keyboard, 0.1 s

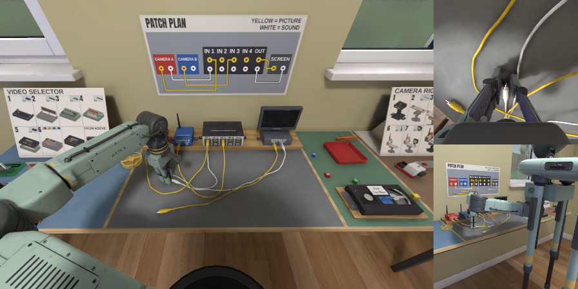R -195 532 423, -1 100 0, 43 0 90, 18. Base. Head 0 41. Camera 552, 0 66 76, 100 0 0

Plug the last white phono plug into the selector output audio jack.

> d9 s4
